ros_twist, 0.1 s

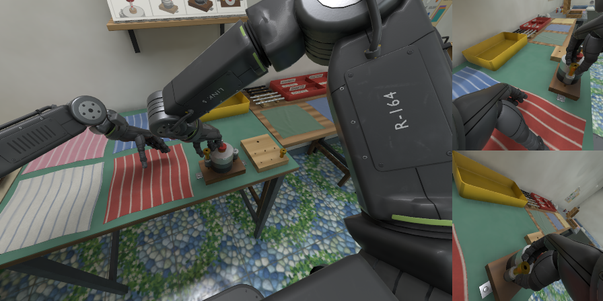R 486 -96 110, 0 -1 -100, 48 -88 0, 26, tips 12 19 105, 20 58 106, 5 57 105, -9 35 50, -18 33 46. L 536 51 84, -52 -23 -83, -72 63 28, 81, tips 13 10 103, 18 -89 104, 3 -90 105, -11 -90 102, -24 -88 86. Base. Head -20 45. Camera 131 -27 467, 66 -24 -71, -34 -94 0

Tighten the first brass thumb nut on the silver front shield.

right_twist: {linear: {x: 0.000, y: 0.000, z: 0.000}, angular: {x: 0.04, y: -0.01, z: 0.48}}
right_gripper: {position: 0.024}
right_thumb: {thumb_x: 0.000, thumb_y: 0.000, thumb_z: 0.000}
right_index: {index_x: 0.000, index_y: 0.000, index_z: 0.000}
right_middle: {middle_x: 0.000, middle_y: 0.000, middle_z: 0.000}
right_ring: {ring_x: -0.005, ring_y: 0.005, ring_z: 0.012}
right_little: {little_x: 0.001, little_y: 0.003, little_z: 0.011}
left_twist: {linear: {x: 0.000, y: 0.000, z: 0.000}, angular: {x: 0.00, y: 0.00, z: 0.00}}
left_gripper: {position: 0.081}
left_thumb: {thumb_x: 0.000, thumb_y: 0.000, thumb_z: 0.000}
left_index: {index_x: 0.000, index_y: 0.000, index_z: 0.000}
left_middle: {middle_x: 0.000, middle_y: 0.000, middle_z: 0.000}
left_ring: {ring_x: 0.000, ring_y: 0.000, ring_z: 0.000}
left_little: {little_x: 0.000, little_y: 0.000, little_z: 0.000}
cmd_vel: {linear: {x: 0.000, y: 0.000}, angular: {z: 0.00}}
head: {pan: 0.00, tilt: 0.00}
